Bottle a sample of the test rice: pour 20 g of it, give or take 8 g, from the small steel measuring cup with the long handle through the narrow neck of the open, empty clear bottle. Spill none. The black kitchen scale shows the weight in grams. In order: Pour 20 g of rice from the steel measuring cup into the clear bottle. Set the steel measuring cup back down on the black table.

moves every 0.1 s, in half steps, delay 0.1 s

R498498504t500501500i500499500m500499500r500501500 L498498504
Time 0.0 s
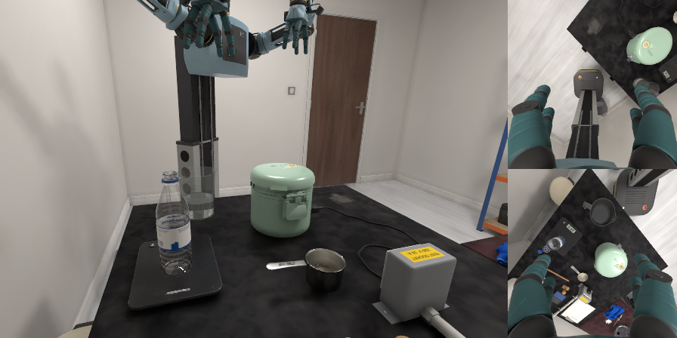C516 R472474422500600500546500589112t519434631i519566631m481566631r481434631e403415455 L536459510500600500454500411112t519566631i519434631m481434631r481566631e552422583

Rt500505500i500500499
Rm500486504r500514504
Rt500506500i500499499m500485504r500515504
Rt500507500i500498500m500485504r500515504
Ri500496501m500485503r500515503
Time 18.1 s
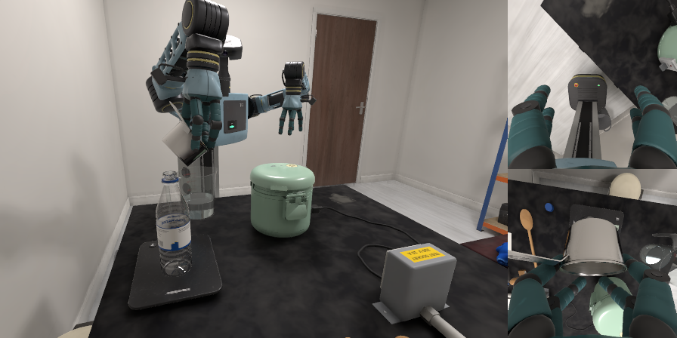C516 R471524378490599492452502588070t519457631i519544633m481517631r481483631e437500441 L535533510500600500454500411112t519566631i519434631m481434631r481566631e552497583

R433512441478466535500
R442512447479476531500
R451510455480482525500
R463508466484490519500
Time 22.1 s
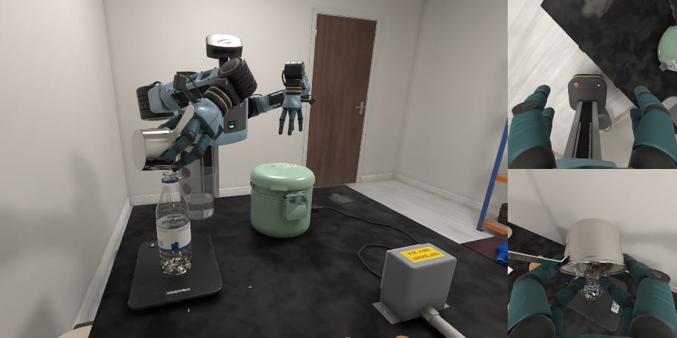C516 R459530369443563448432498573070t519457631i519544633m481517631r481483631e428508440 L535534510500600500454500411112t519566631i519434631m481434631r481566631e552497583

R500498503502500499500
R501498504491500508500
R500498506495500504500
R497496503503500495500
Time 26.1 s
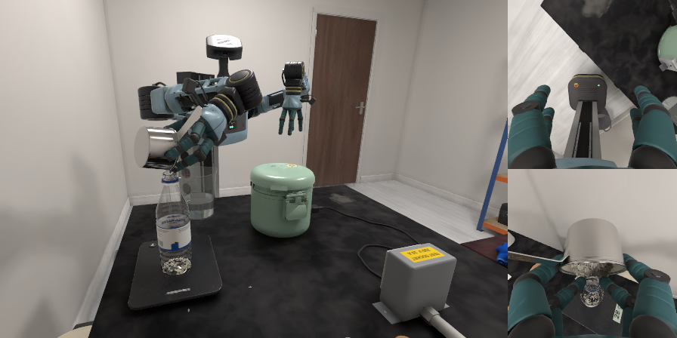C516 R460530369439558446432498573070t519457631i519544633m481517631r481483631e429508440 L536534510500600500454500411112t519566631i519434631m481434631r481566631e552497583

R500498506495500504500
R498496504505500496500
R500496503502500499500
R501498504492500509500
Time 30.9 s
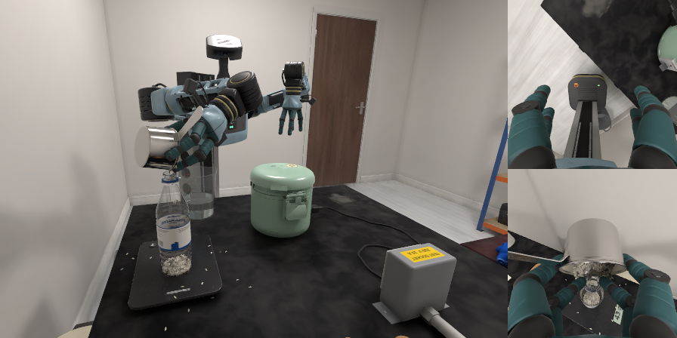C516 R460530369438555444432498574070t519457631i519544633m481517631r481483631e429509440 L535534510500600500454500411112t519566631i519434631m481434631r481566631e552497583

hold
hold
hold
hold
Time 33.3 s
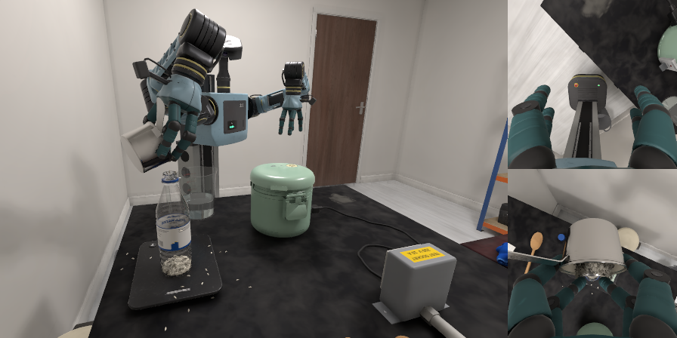C516 R459525369474594477433500574070t519457631i519544633m481517631r481483631e434501441 L535534510500600500454500411112t519566631i519434631m481434631r481566631e552497583

R560476567526530462500
R569484568524540461500e513484502
R575492559523548462500e513488502
R577502547521552460500e510494499
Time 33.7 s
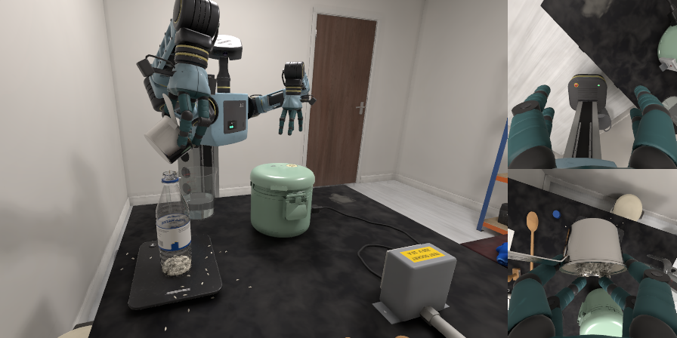C516 R469522378492599493446502584070t519457631i519544633m481517631r481483631e436499441 L535534510500600500454500411112t519566631i519434631m481434631r481566631e552497583

R581514530519554460500
R587524515516556460500
R594532501512556458500
R597534490509558458500
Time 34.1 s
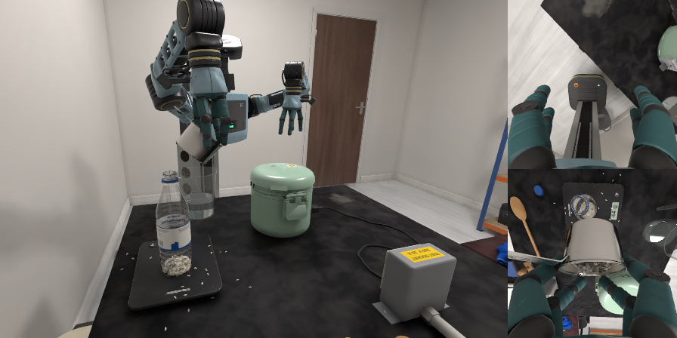C516 R482524382512599501473502596070t519457631i519544633m481517631r481483631e437500441 L535534510500600500454500411112t519566631i519434631m481434631r481566631e552497583

R599540480505556456500
R601544474502556456500
R600556469499554459500
R597568469496550461500
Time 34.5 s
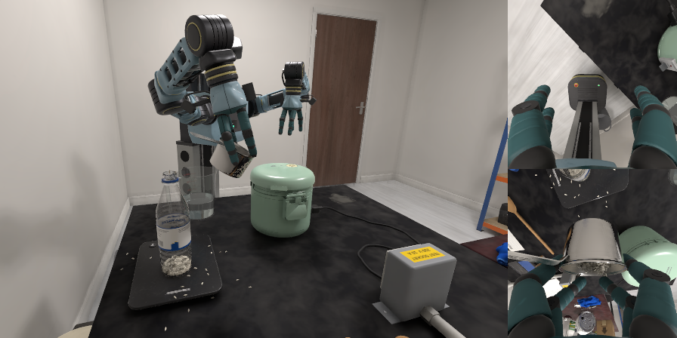C516 R499531379534594497503502600070t519457631i519544633m481517631r481483631e438504440 L535534510500600500454500411112t519566631i519434631m481434631r481566631e552497583

R594586472493548464500
R591600474490544467500
R587612478488542468500
R585618479487540469500
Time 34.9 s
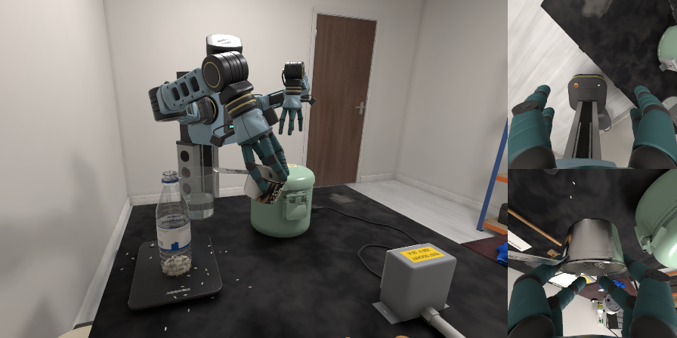C516 R514544373548586484528502596070t519457631i519544633m481517631r481483631e437510439 L535534510500600500454500411112t519566631i519434631m481434631r481566631e552497583

R584622481488538471500
R582622482486538472500
R578616483489534475500e551536501
R569606485489530478500
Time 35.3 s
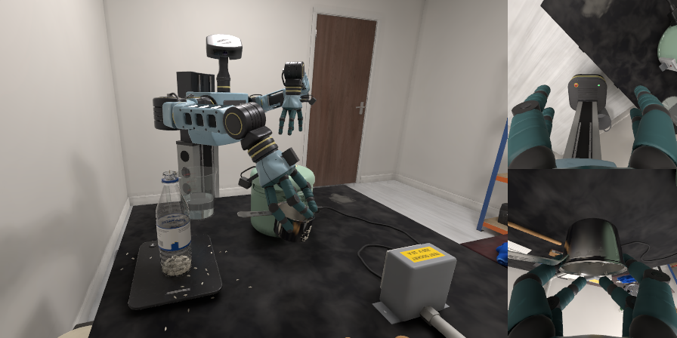C516 R527563369555577468548502588070t519457631i519544633m481517631r481483631e442517439 L535534510500600500454500411112t519566631i519434631m481434631r481566631e552497583

R558590487491522484500
R546574489492516488500
R533558493
R525544495
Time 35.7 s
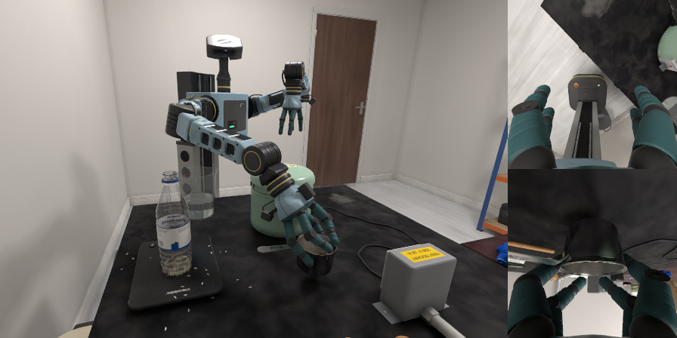C516 R536575366557571459558501582070t519457631i519544633m481517631r481483631e449520440 L536534510500600500454500411112t519566631i519434631m481434631r481566631e552497583

R514530498
R508518501
hold
hold
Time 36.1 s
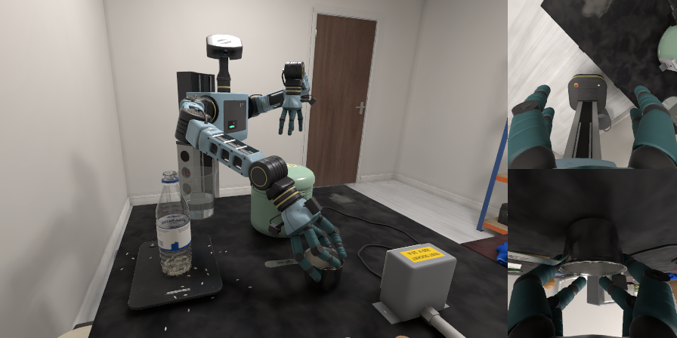C516 R539582365557570458559500581070t519457631i519544633m481517631r481483631e454524441 L535534510500600500454500411112t519566631i519434631m481434631r481566631e552497583

hold
hold
hold
hold
hold
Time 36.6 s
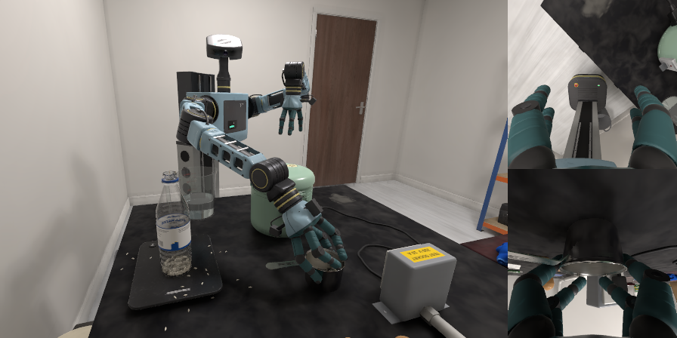C516 R540582365557570457559501581070t519457631i519544633m481517631r481483631e455524441 L535534510500600500454500411112t519566631i519434631m481434631r481566631e552497583

Rt500488500i500508499m500499500
Rt500485499i500510499
Rt500483498i500513498
Rt500492499
R500498503t500501500i500504499
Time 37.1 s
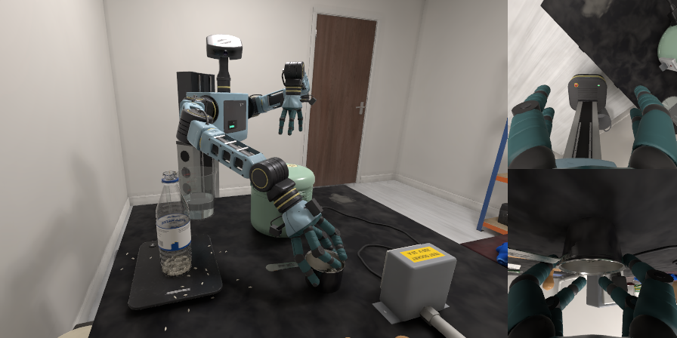C516 R540582365557570457559501581092t519444631i519552632m481517631r481483631e455524441 L535534510500600500454500411112t519566631i519434631m481434631r481566631e552497583

Ri500501500
Rt500504500i500499500
Rt500502500
hold
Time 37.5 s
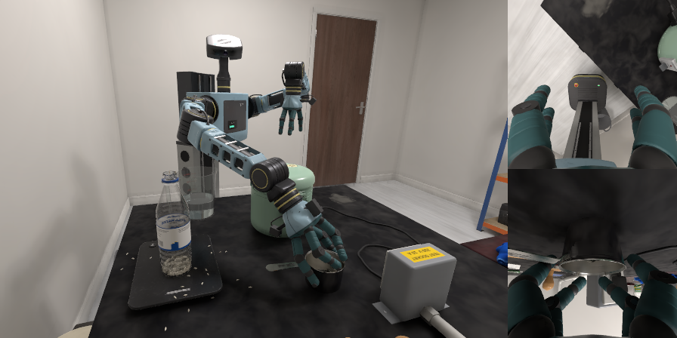C516 R540582365557570457559501581095t519444631i519556631m481517631r481483631e455525441 L535534510500600500454500411112t519566631i519434631m481434631r481566631e552497583

Ri500499500
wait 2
R495492507t500501500i500499500m500537500r500463500
R492486509502500499500i500499500m500538500
R485476513i500500499r500468499
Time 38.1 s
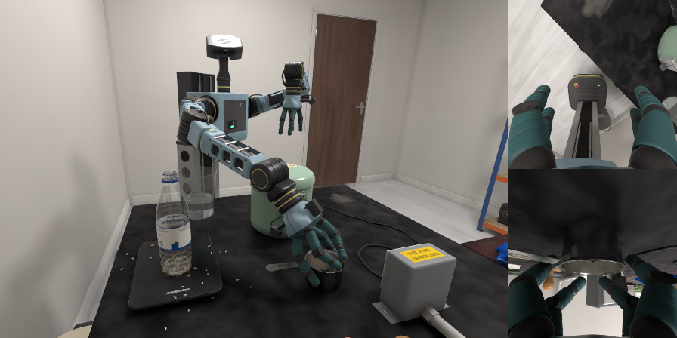C516 R540582365557570457559501581093t519445631i519554631m481522632r481477632e455525441 L535534510500600500454500411112t519566631i519434631m481434631r481566631e552497583

R480464517i500501500
R477444520i500501500
R476428521
R479408518
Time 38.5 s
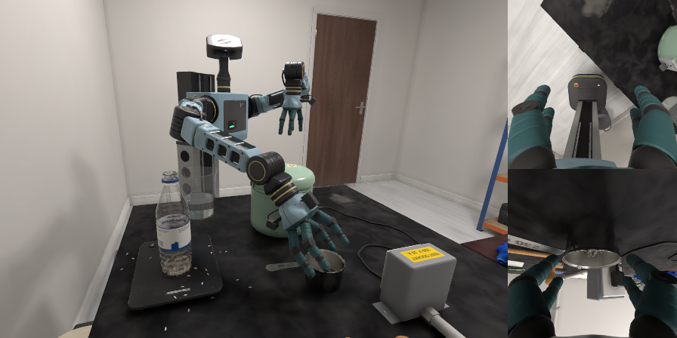C516 R537576367558570458559500580093t519446631i519555631m481554631r481446631e447520439 L535534510500600500454500411112t519566631i519434631m481434631r481566631e552497583

R483396517
R486392515
R489398512
R492418509
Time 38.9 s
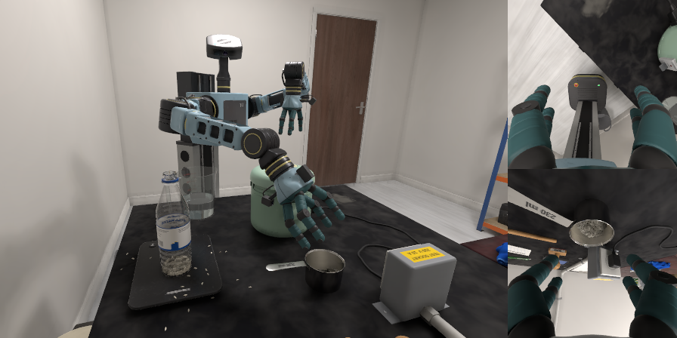C516 R535563369558570457559500580093t519446631i519555631m481554631r481446631e442516439 L535534510500600500454500411112t519566631i519434631m481434631r481566631e552497583

R495442507
R497464505
hold
hold
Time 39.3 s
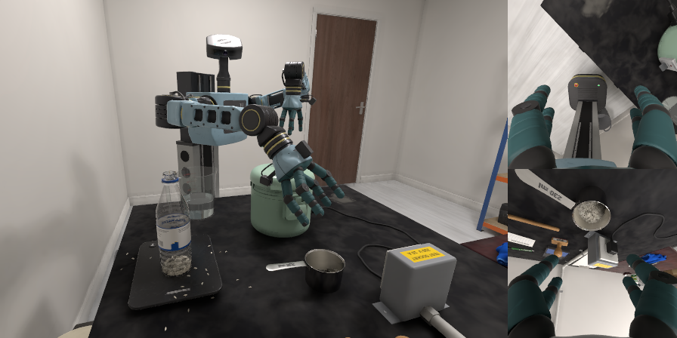C516 R534553370558570458559500581093t519446631i519555631m481554631r481446631e440513439 L535534510500600500454500411112t519566631i519434631m481434631r481566631e552497583

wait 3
Rt500499500m500501500r500499500
Rt500496501i500503501m500504501r500496501
Rt500492501i500507501m500508501r500492501
Rt500490500i500510500m500510500r500490500
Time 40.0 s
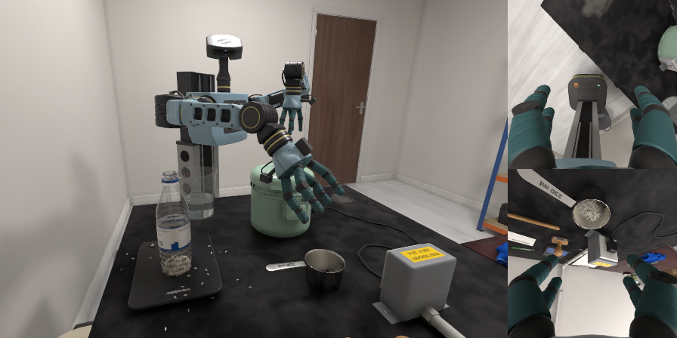C516 R534552370558570458559500581095t519445631i519556631m481555631r481445631e440513439 L535534510500600500454500411112t519566631i519434631m481434631r481566631e552497583

Rm500508499r500492499
hold
Ri500502500
Rt500499500m500501500
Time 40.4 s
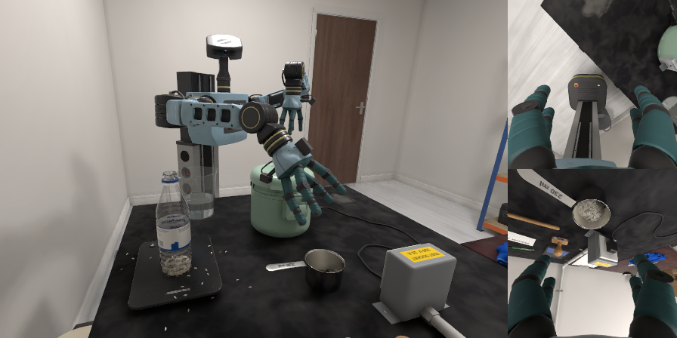C516 R534552370558570458559500581112t519434631i519566631m481566631r481434631e440513439 L535534510500600500454500411112t519566631i519434631m481434631r481566631e552497583

hold
R497498503t500513500i500488500m500487500r500512500
R491500505500498503500t500513500m500488500
R482502507501494507500t500511500i500489500m500489500r500512500
R471504512503490513500t500511500i500490500m500489500r500511500
R456506517506486519500t500512495i500490499m500489498r500511498
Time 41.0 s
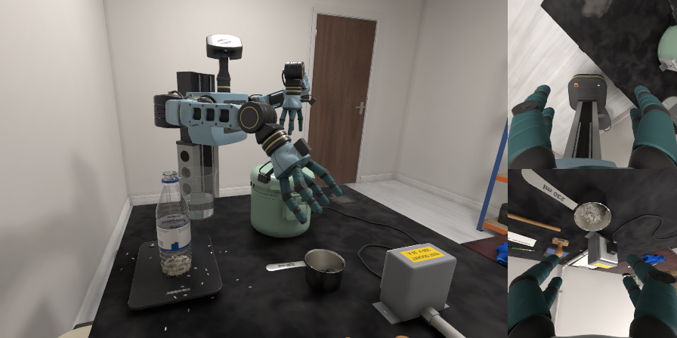C516 R532552370557571459558501582091t519447631i519554632m481554631r481447631e439513439 L535534510500600500454500411112t519566631i519434631m481434631r481566631e552497583

R445508521507482523500t500511492i500490497m500489495r500511494
R433510523511478528500t500516483i500490490m500488487r500512487
R429514524510474531500t500515485i500485484m500483483r500516483
R424514526510472533500t500512488i500485484m500486485r500514485
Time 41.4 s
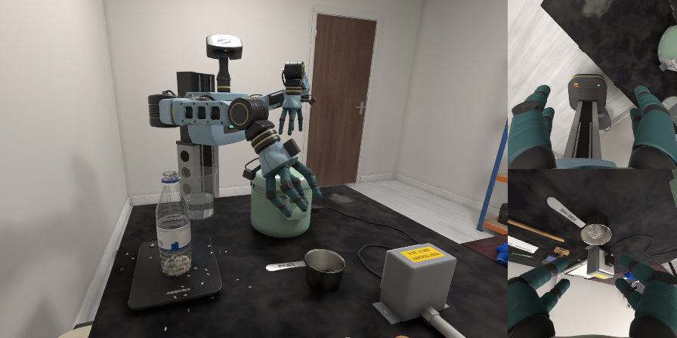C516 R522555373550581468548505588054t519468616i519539624m481536621r481464621e435513439 L535534510500600500454500411112t519566631i519434631m481434631r481566631e552497583

R426516527512472535500t500509493i500487487m500489489r500511489
R424516528512474535500t500508496i500491491m500492493r500509493
R426518527512474535500t500502498i500492494m500492496r500508496
R428524527512474532500t500504499i500493497m500498498r500502498
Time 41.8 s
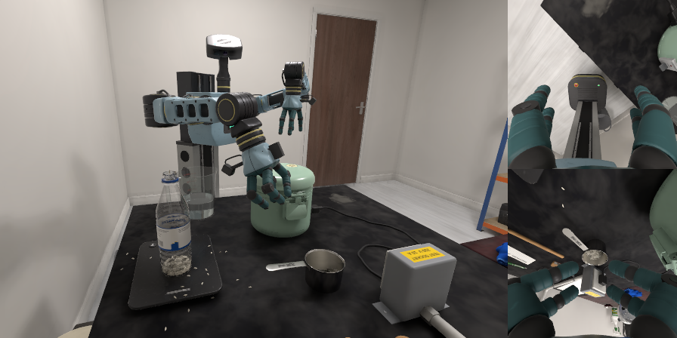C516 R512557377540589478535507593032t519478610i519526611m481525611r481475610e432513439 L535534510500600500454500411112t519566631i519434631m481434631r481566631e552497583

R433530526510476531500i500497499m500497499r500504499
R438538529509478529500t500501499i500499499m500498499r500502499
R443546528509480526500t500503498i500495497m500493497r500507497
R448552529508482525500t500501499i500498499m500498499r500501499
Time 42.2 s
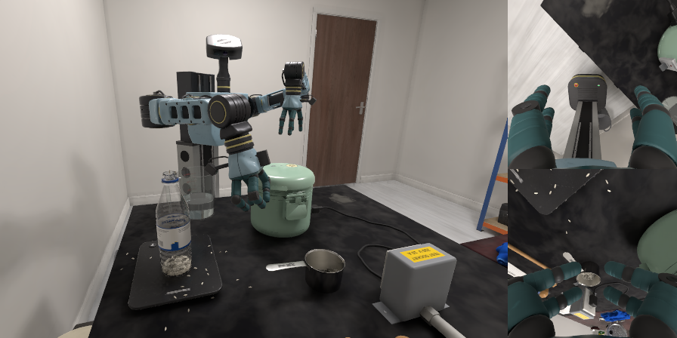C516 R501563381528595487522507597025t519480609i519522609m481521609r481479609e430513440 L535534510500600500454500411112t519566631i519434631m481434631r481566631e552497583

R450554527507482523500t500504499i500495498m500496498r500504498
R453556528507482523500t500499501i500501501m500501501r500499501
R453558528507484520500
R453558528507484520500i500502502r500498502e493502501 Le499500498
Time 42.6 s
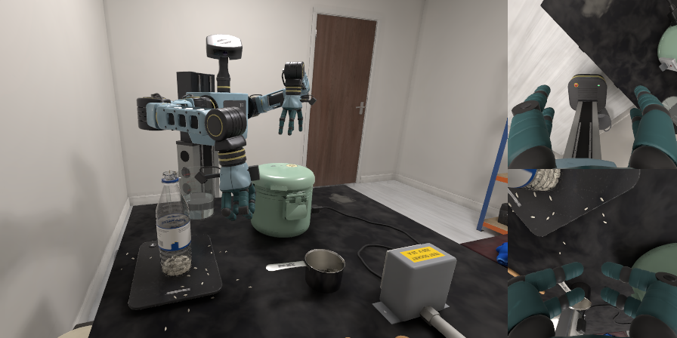C516 R494571385517598493512505599020t519482608i519518608m481518608r481482607e427515440 L535534510500600500454500411112t519566631i519434631m481434631r481566631e552497583

R454558529507484520500t500499501m500501501
R458550525506486519500
R463544524506486516500
R472536519505490515500
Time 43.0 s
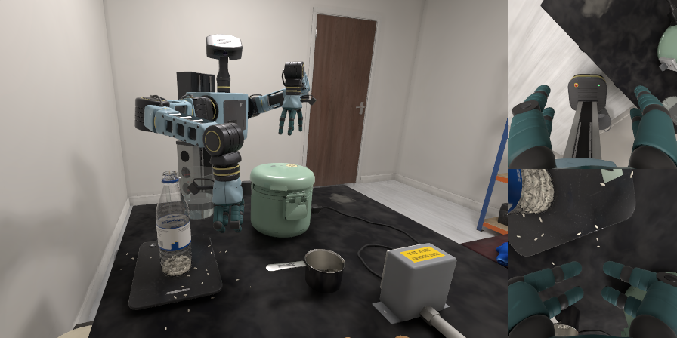C516 R486581389506600498502502600024t519480609i519520609m481519609r481481609e425516440 L535534510500600500454500411112t519566631i519434631m481434631r481566631e552497583

R478526514503492510500
R485516510
hold
hold
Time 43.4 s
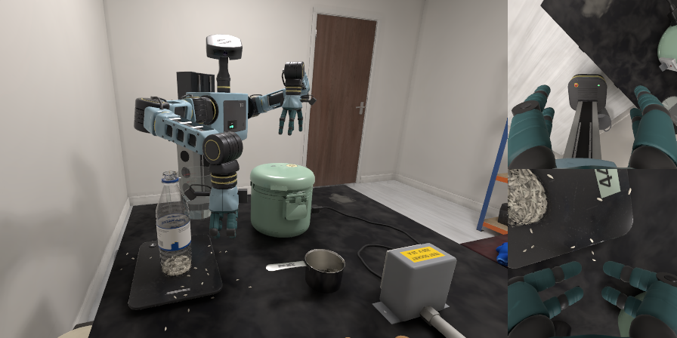C516 R483585391501600500499500600024t519480609i519520609m481519609r481481609e425516440 L535534510500600500454500411112t519566631i519434631m481434631r481566631e552497583

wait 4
R501498502
hold
hold
hold
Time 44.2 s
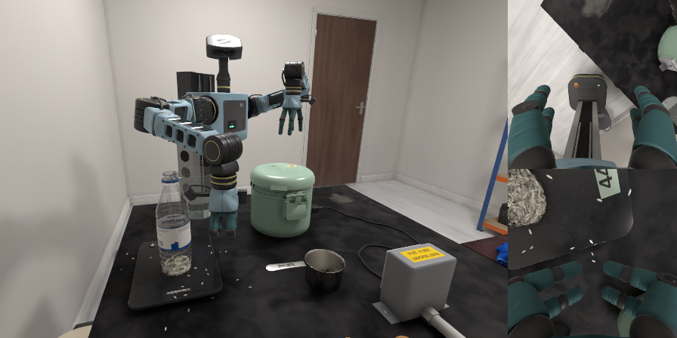C516 R483585391501600500499500600024t519480609i519520609m481519609r481481609e425516440 L535534510500600500454500411112t519566631i519434631m481434631r481566631e552497583

hold
R498500501500504500500
R501502502501508502500
R504506502501516502500
R507508499501524502500
R510512499500532500500
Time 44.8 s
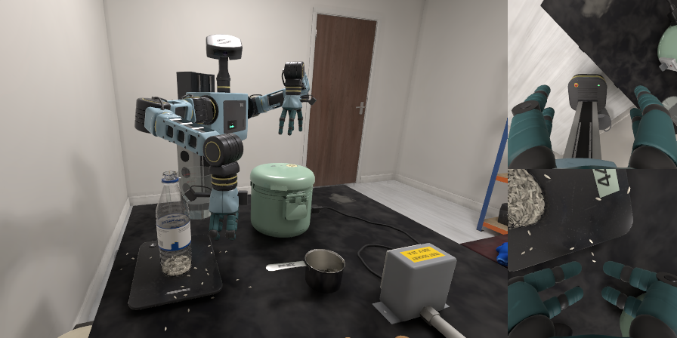C516 R483586390501600500502500600024t519480609i519520609m481519609r481481609e426516440 L535534510500600500454500411112t519566631i519434631m481434631r481566631e552497583

R511514498498538501500
R511514498498542501500
R511516498498542501500
R511516498500540500500
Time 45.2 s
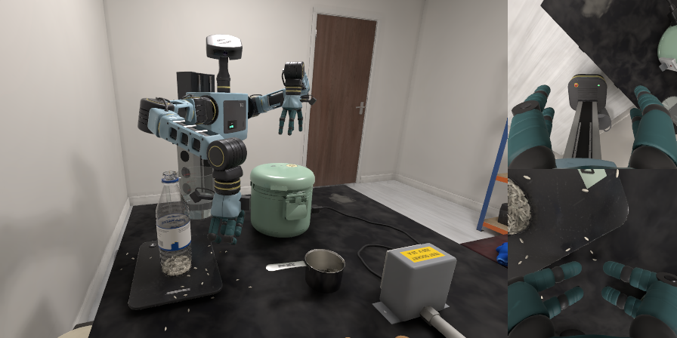C516 R485588390500600500521500598024t519480609i519520609m481519609r481481609e429517440 L535534510500600500454500411112t519566631i519434631m481434631r481566631e552497583

R510518499500534500500
R508520501500526500500
R506522500500518500500
R503524503
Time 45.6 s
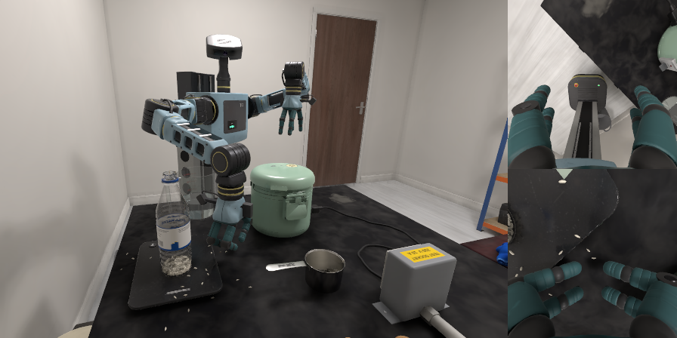C516 R487591389500600500540500592024t519480609i519520609m481519609r481481609e432517439 L535534510500600500454500411112t519566631i519434631m481434631r481566631e552497583

R500524503
R500524503
R500522503
R500516503
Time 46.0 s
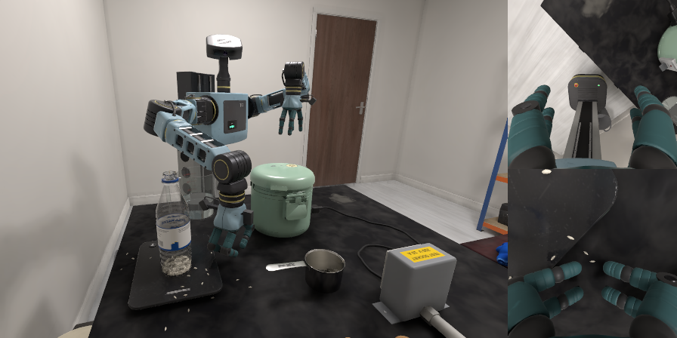C516 R487595389500600501544500590024t519480609i519520609m481519609r481481609e433519439 L535534510500600500454500411112t519566631i519434631m481434631r481566631e552497583

R500510503
hold
hold
hold
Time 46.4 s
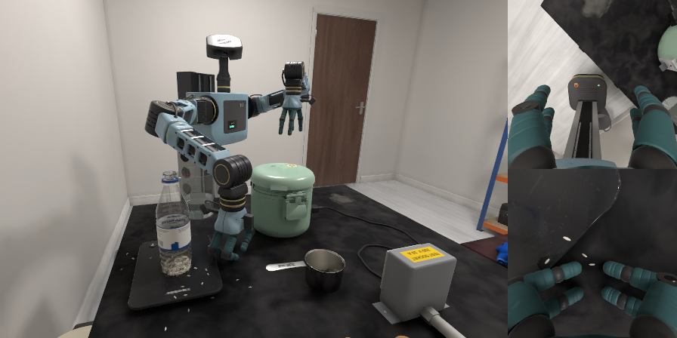C516 R488597389499600500543500590023t519480609i519520609m481519609r481481609e434519439 L535534510500600500454500411112t519566631i519434631m481434631r481566631e552497583

Rt500505500i500495500m500495500r500505500
hold
Rt500505500i500495500m500495500r500505500
Rt500505500i500495500m500495500r500505500
Rt500505500i500495500m500495500r500505500
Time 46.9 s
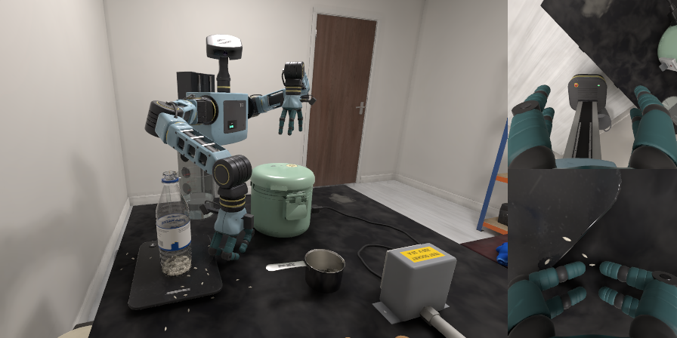C516 R488598389500600500543500590014t519485609i519516609m481515609r481485609e434519439 L535534510500600500454500411112t519566631i519434631m481434631r481566631e552497583

Rt500505500i500495500m500495500r500505500
R498500501t500505500i500495500m500495500r500504500
Rt500505500i500495500m500496500r500504500
Rt500505501i500495501m500496501r500504501
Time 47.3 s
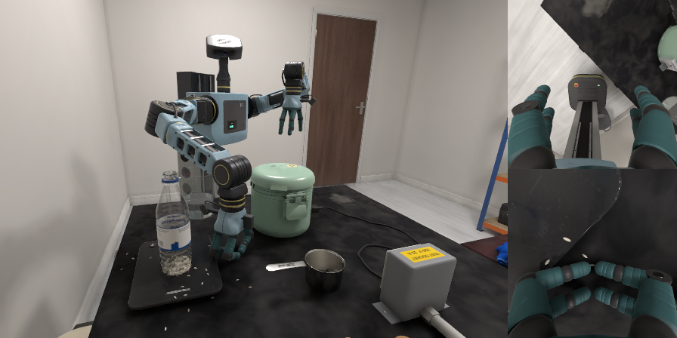C516 R487598389500600500543500590001t519492609i519509609m481509608r481491608e434519439 L535534510500600500454500411112t519566631i519434631m481434631r481566631e552497583

Rt500505501i500495501m500496501r500504501
Rt500505500i500495500m500496500r500504500
Rt500505500i500495500m500495500r500505500
Ri500494499m500494499r500506499
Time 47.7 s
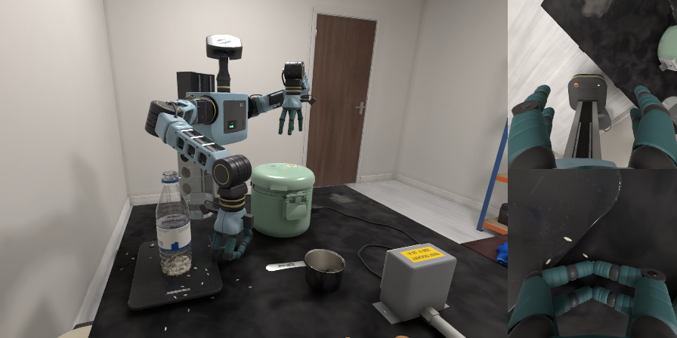C516 R487597389500600500543500590000t519495610i519507610m481506610r481493610e434519439 L535533510500600500454500411112t519566631i519434631m481434631r481566631e552497583

Rr500506499
Rt500503497i500497497m500497497r500503497
Rt500505496i500494495m500494495r500506495
Rt500506495i500493494
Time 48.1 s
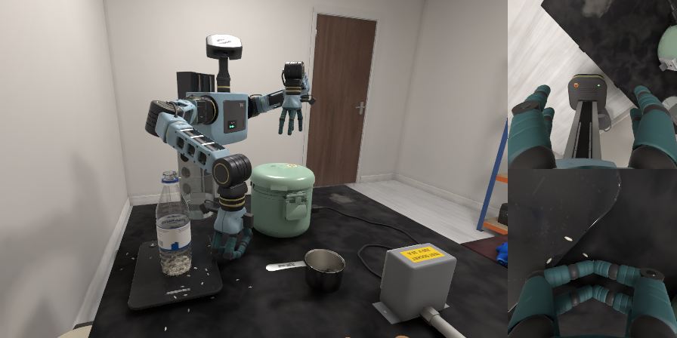C516 R487597389500600500543500590000t519496612i519507612m481506611r481494611e434519439 L535534510500600500454500411112t519566631i519434631m481434631r481566631e552497583

hold
Rr500506496
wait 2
R497496503
R497488503
R498480504
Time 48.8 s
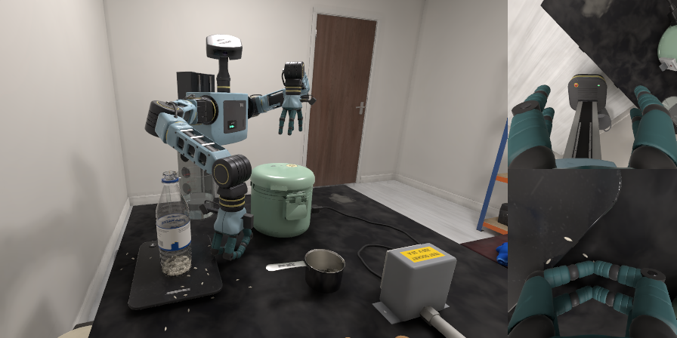C516 R487597389500600500543500590000t519496610i519507610m481505610r481494610e434519439 L535534510500600500454500411112t519566631i519434631m481434631r481566631e552497583

R500472503
R500470503
R500470503
R500472503t500500498i500496498m500497498r500503498
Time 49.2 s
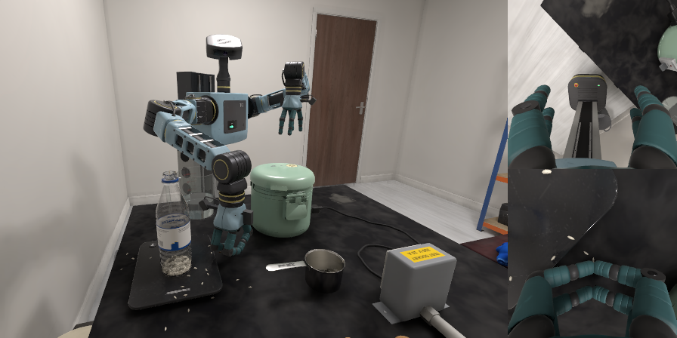C516 R487594389500600500544500590000t519496610i519507610m481506610r481494610e433518439 L535534510500600500454500411112t519566631i519434631m481434631r481566631e552497583

R500474503
Rt500501498
R500488503i500495497m500496497r500504497
hold
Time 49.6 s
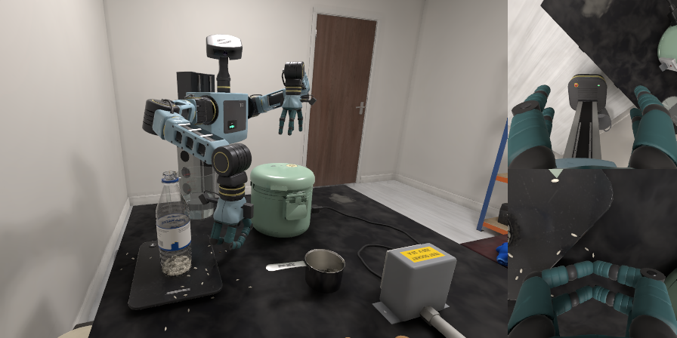C516 R487590389500600500544500590000t519495610i519507610m481506611r481494610e432517439 L535534510500600500454500411112t519566631i519434631m481434631r481566631e552497583

Rt500502498i500496497m500497497r500503497
hold
Ri500497497
Rt500502498
R500492503t500497504i500502503m500502503r500498503
R501484502t500478517i500520517m500521517r500479517
R507468499t500459521i500541521m500541521r500459521
